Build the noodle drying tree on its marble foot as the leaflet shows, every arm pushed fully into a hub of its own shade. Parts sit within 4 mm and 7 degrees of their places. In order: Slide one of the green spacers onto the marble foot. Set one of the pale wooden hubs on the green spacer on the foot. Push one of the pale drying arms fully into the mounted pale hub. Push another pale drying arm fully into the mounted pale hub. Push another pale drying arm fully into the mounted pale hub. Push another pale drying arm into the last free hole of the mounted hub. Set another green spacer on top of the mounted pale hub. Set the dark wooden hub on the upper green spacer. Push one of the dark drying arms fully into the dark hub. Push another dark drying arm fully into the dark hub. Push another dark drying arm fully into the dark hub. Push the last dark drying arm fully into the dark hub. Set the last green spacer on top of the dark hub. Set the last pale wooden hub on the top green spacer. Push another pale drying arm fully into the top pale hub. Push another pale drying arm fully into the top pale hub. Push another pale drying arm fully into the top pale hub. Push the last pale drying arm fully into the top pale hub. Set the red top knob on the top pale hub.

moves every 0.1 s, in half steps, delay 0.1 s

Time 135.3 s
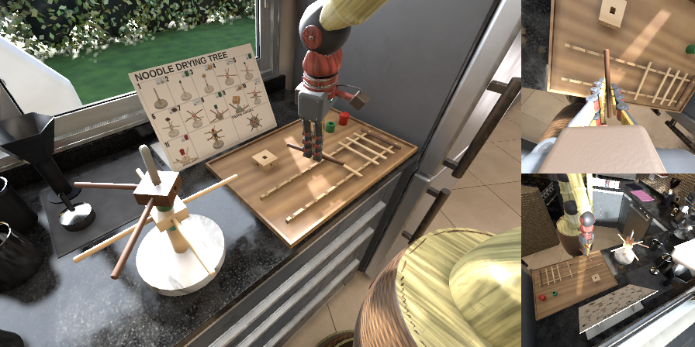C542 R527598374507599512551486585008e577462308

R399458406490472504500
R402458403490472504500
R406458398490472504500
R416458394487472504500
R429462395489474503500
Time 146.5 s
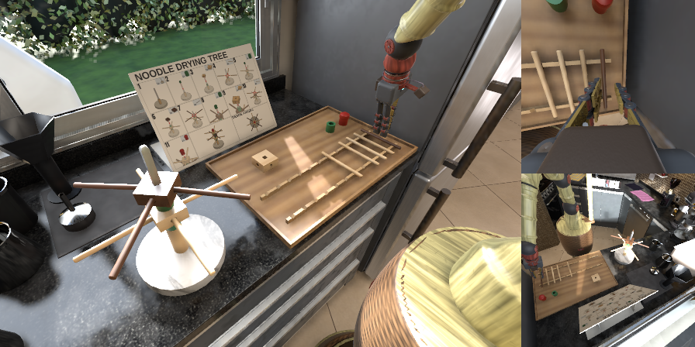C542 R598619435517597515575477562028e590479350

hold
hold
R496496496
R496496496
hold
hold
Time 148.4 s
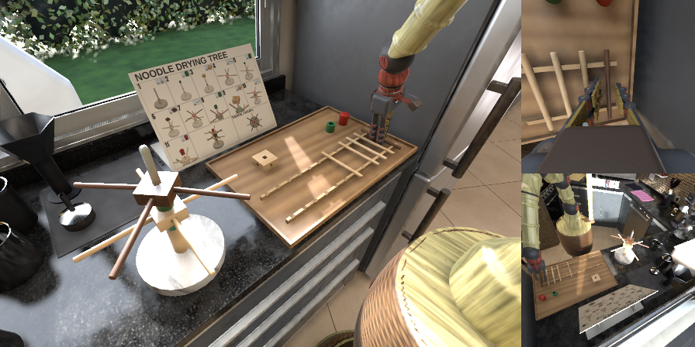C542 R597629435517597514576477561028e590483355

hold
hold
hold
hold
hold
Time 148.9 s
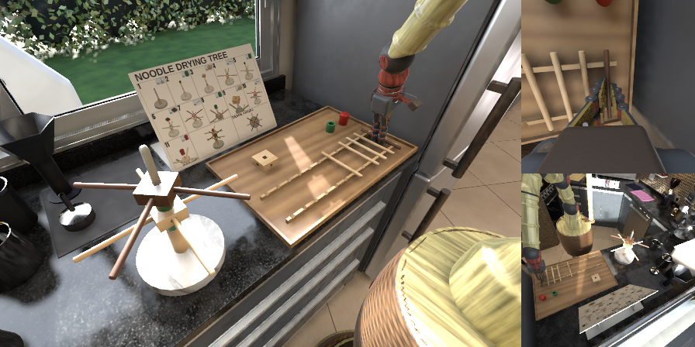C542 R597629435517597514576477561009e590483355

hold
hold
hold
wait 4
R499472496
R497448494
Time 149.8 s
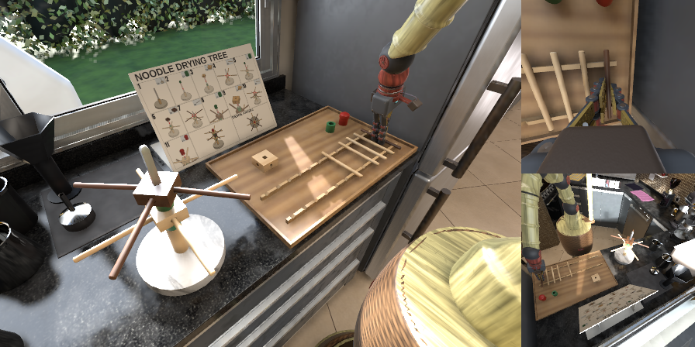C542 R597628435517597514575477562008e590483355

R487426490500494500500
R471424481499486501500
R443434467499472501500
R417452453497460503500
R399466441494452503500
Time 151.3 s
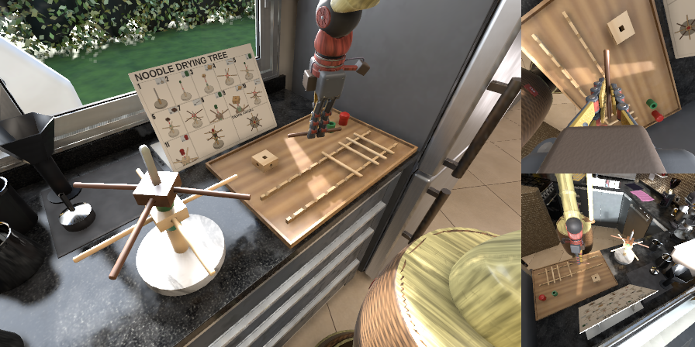C542 R530597397498599513476487596008e577464319

R390472435492444500500
R389470437493444499500
R389472437493446499500
R389472437494446497500
R387472441496444499500
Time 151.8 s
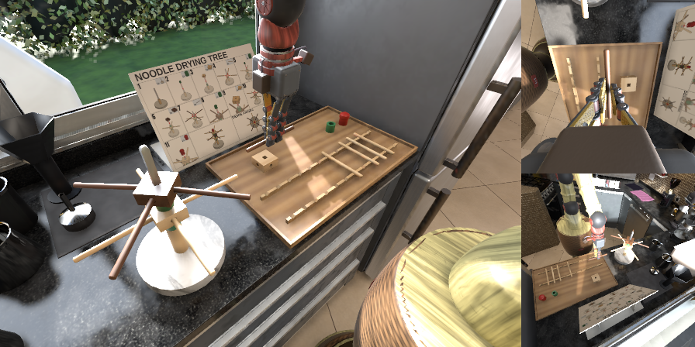C542 R501590380496600506432493573008e569464316

R386472445496442499500
R383472451494444497500
R383472462496446496500
R389474474497448497500
R409480482499456499500
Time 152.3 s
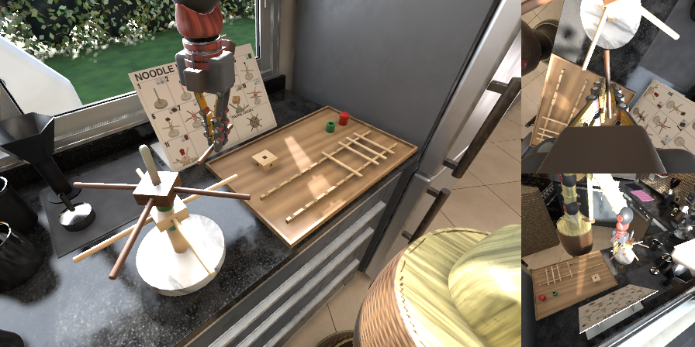C542 R470583367499600501405499532008e554467317

R432484484499468499500
R459488480499482501500
R478492474499490501500
R492494470
R497496472
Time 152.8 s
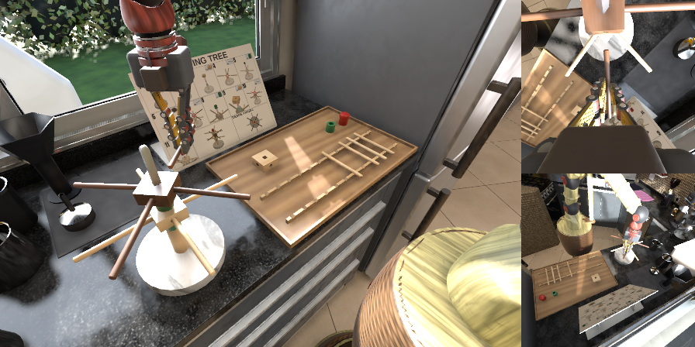C542 R457581361500600500401500511008e544471317

R498498482
R500498494500500500500
hold
hold
hold
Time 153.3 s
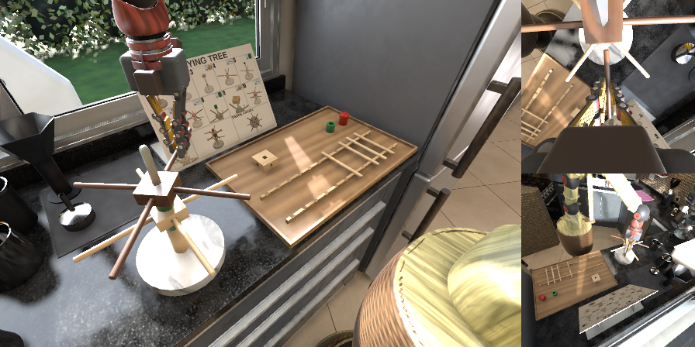C542 R456581358500600500401500510008e543471316

hold
R506496500
R508496500
hold
hold
hold
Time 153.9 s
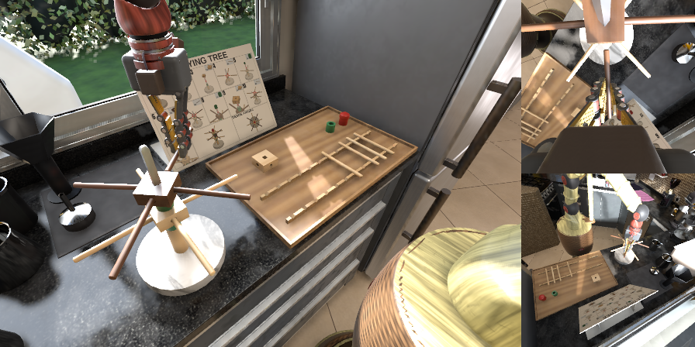C542 R456581358500600500401500510008e544471316

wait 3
R503498497
R501498493
R501498490
R503498489
R503496489
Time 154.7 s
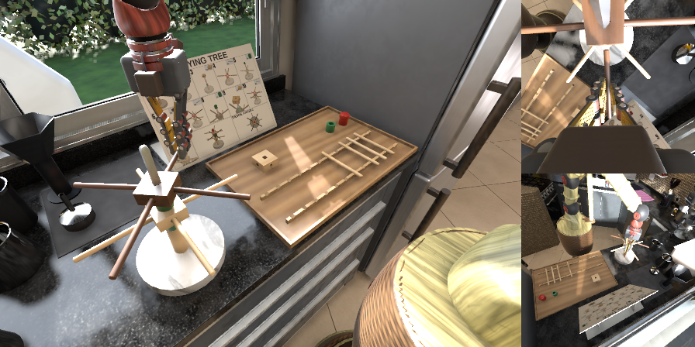C542 R456581357500600500401500511008e544471315

R503496491
R503496494
R503496494
R501496493
R503496491
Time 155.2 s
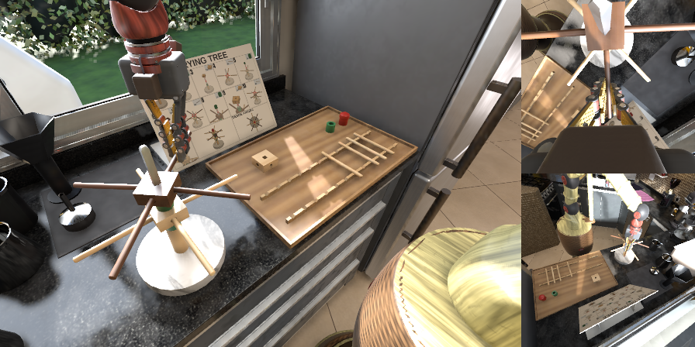C542 R456581355500600500401500510008e544471314

R501496490
R503496489
R503496489
R503496489
R503496491
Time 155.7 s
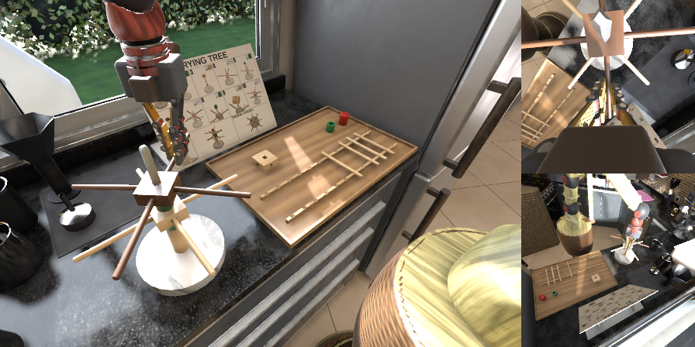C542 R456581353500600500401500510008e544470313

R503496491
hold
R503498494
R503498494
hold
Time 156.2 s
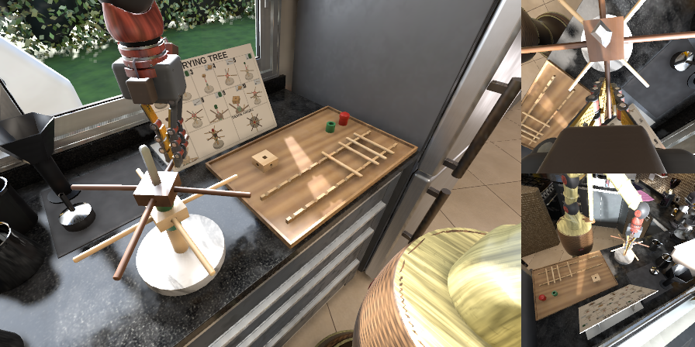C542 R455581351500600500401500510008e544470313

hold
hold
hold
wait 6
R504496496
hold
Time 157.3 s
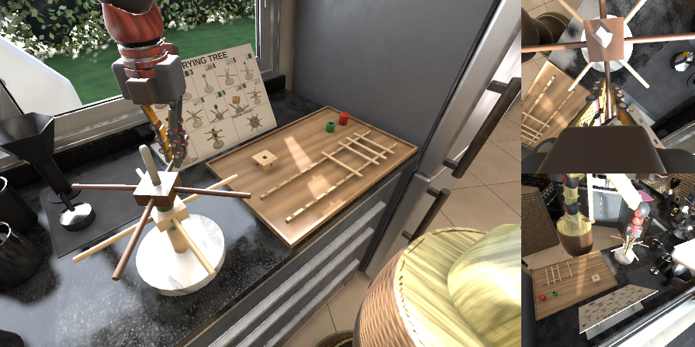C542 R455581351500600500401500510008e544470312

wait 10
R504496499
hold
R503496500500500500500
hold
hold
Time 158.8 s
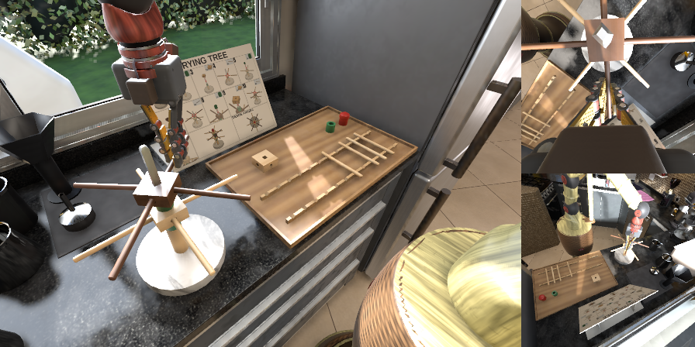C542 R456581351500600501401500510008e545470312

hold
hold
hold
R504496499500500500513
hold
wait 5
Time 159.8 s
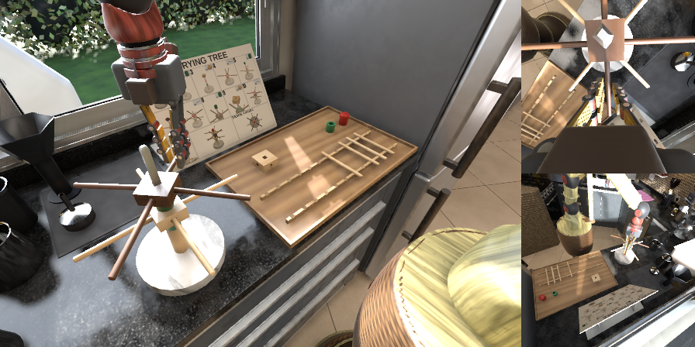C542 R456581351500600501401500510021e545470312

hold
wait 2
R504474499499500501500
R506454497
R511442503499504501500
R523450511497510500532
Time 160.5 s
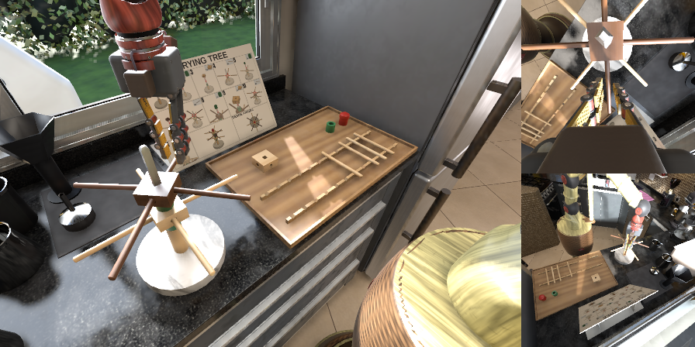C542 R456577351500600500401500510022e546469312

R540472528496522501500
R562498543493532502500
R582520557490542502500
R595526566490550504500
R602530570489554506500
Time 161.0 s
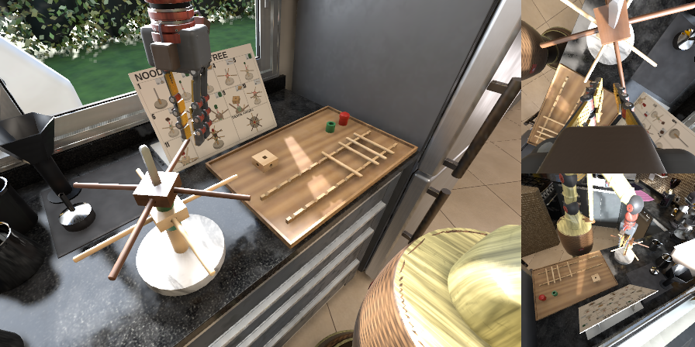C542 R468573359498600495405500532025e554466314

R603528569490556507500
R603530569490556507500
R602530570492554506500
R599530576493554507500
R598530577494554509500
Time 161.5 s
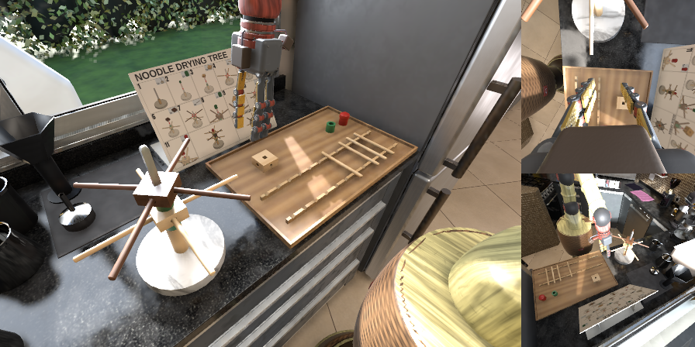C542 R494582378487598488433500574054e567464319

R596530579496554510500
R593530582496554510500
R591530585497554511500
R588532588499556510500
R585532590500556511500
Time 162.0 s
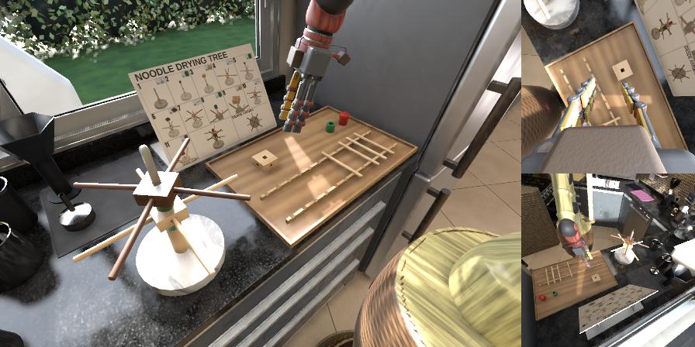C542 R518590400472596493477500597054e576466327

R582532590503554511500
R581530592503554511500
R578530595504556510500
R578530598506556511500
R575530598507554510500
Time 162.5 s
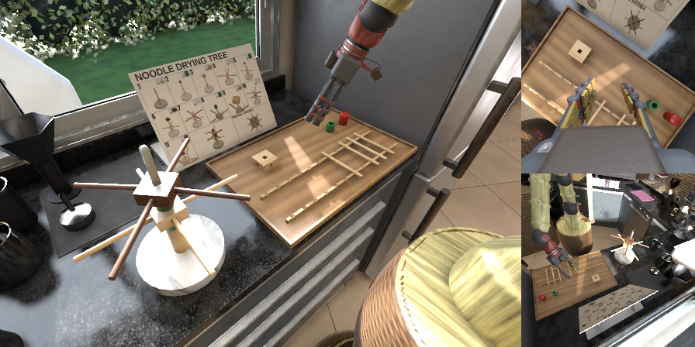C542 R541600428462592512533501595054e585472340

R574530593509552508500
R567532587509550508500
R554534571507542507500
R538540550507530504500
R520538528506518500500
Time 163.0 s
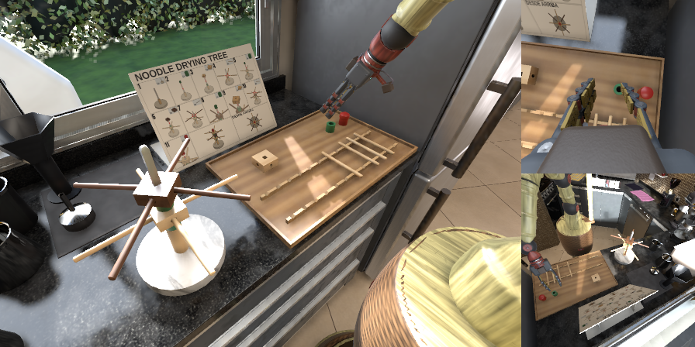C542 R558609449463588531567502574054e589478349

R507532513504508499500
R500516503503502500500
R497506497
hold
hold
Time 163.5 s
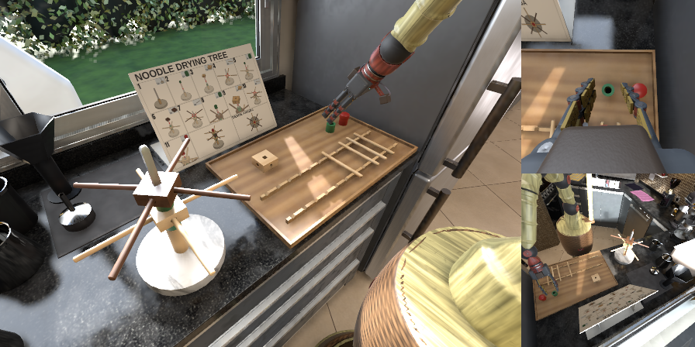C542 R561616453465587536573501568054e590483353

hold
hold
R497496497
R494496497
hold
hold
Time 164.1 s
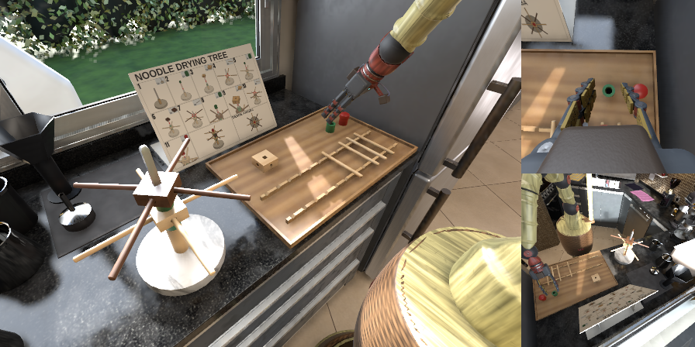C542 R561616453466587536573500568054e590483353

hold
R500514497
R500530497
R500540497
R500534497
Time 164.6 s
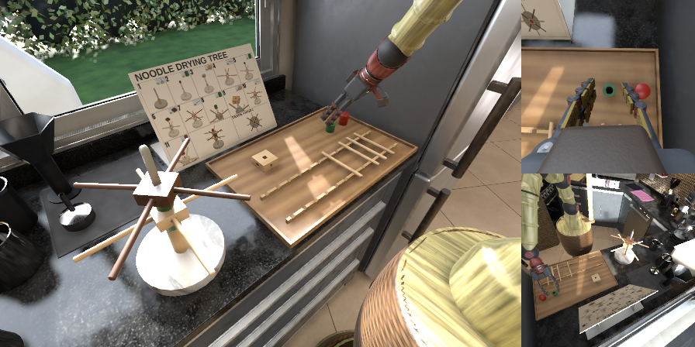C542 R560620453466587536573501568054e589485355

R500528494500498500500
R500518494
R500508497
R500502497
hold
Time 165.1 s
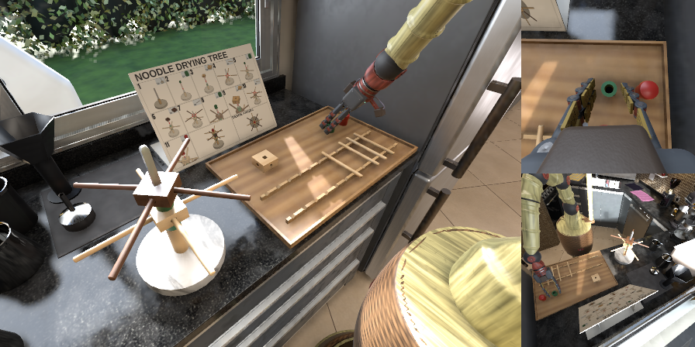C542 R561627453465587536572501569054e589489358

R500498497501500499466
hold
R499496496
hold
hold
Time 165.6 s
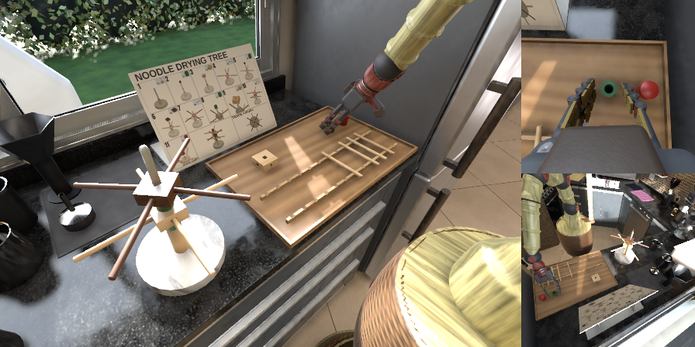C542 R560627453466587536572500569054e589489358

hold
hold
hold
hold
hold
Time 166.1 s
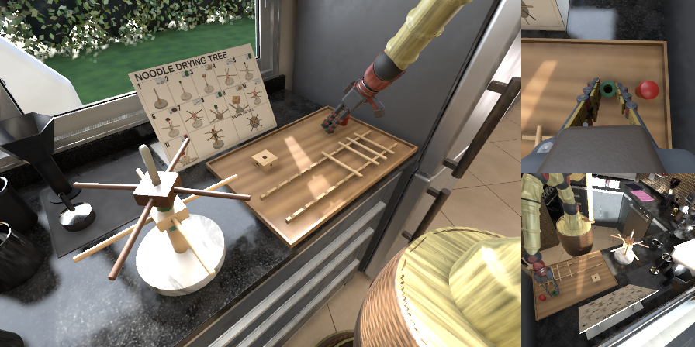C542 R560627453466587536572500569031e589489358

hold
hold
R500474497
R500446497
R496418490500498500500
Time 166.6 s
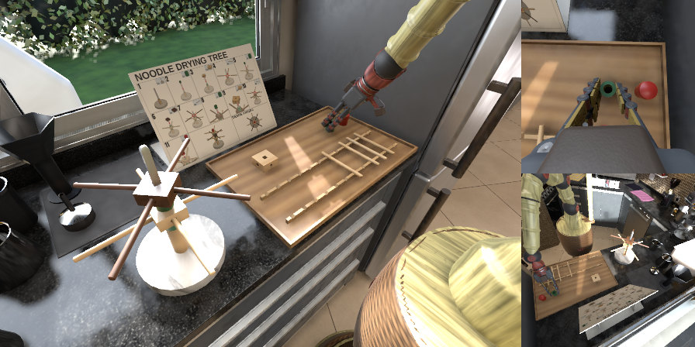C542 R560624453466587536572500569030e589488357

R486406480500494500500
R467410460500486500500
R447424437499478501500
R426438418499470501500
R416444408500464500500
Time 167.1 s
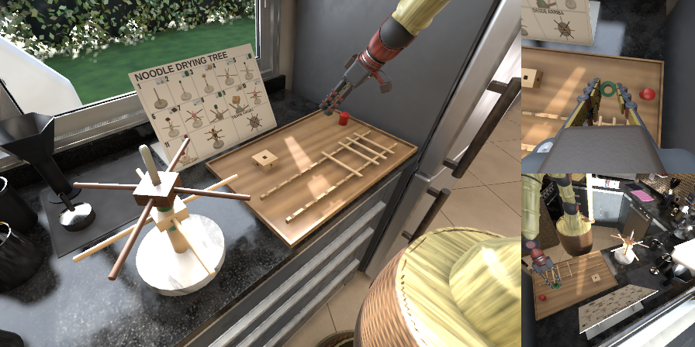C542 R552603444461586533564500577030e588476344

R413446403500464500500
R413446400497462500500
R413444400497462500500
R412444401499462501500
R412446401499462501500
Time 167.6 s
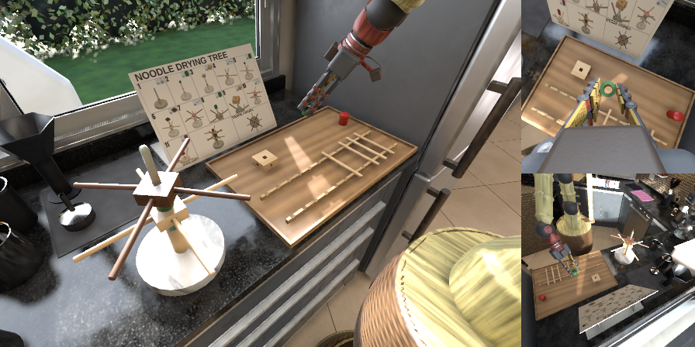C542 R530589419454587519536499593030e584467326

R413446400499462501500
R415446401499462501500
R416446400499462501500
R415446401499462501500
R415444401497462500500
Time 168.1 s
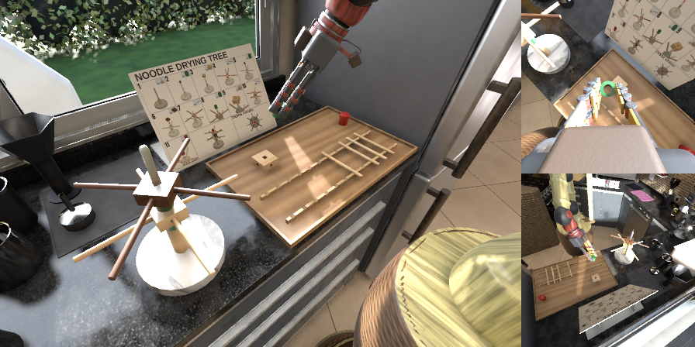C542 R508576393451587503504499600030e583462312

R415444401497462500500
R416444402497464503500
R416444402497464503500
R416444402497462503500
R416446402499462501500
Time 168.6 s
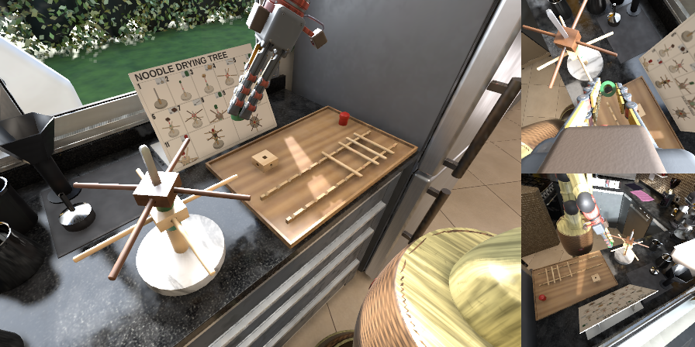C542 R485562367453587487472499596030e582460305

R416446402499462501500
R416444402499462501500
R418446404497464503500
R428456414497468503500
R441466426497472503500
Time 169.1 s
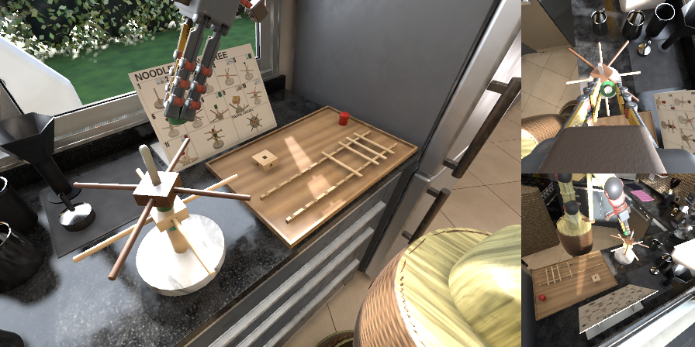C542 R463549342460587472442500582030e575459304

R455482446499480501500
R470498462499486501500
R484514479499492501500
R496520490499496501500
R501514496
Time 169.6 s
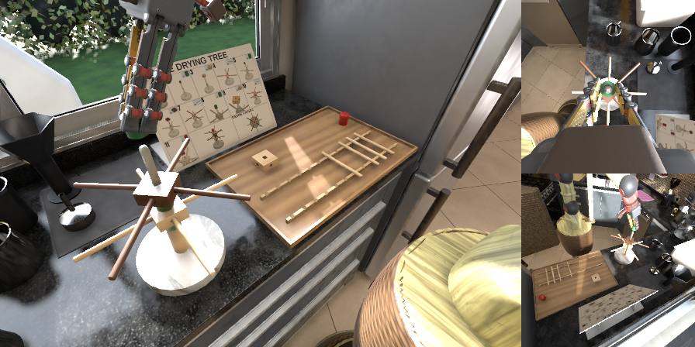C542 R454549331464587466431500573030e568461305

hold
hold
R503496497
hold
hold
